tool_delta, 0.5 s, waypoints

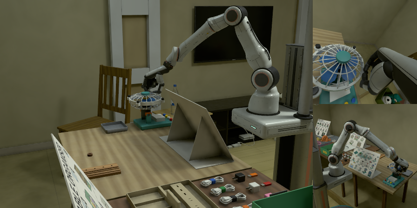R -34 463 1954, -10 99 -11, -94 -5 34, 0, tips 24 52 153, 27 79 156, 9 64 90, -14 61 79, -31 59 72. Base. Camera 631, 0 26 97, 100 1 0

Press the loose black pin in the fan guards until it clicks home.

R500498499499500500501t500500500i500500500m500499501r499500500l501500501 B500499500
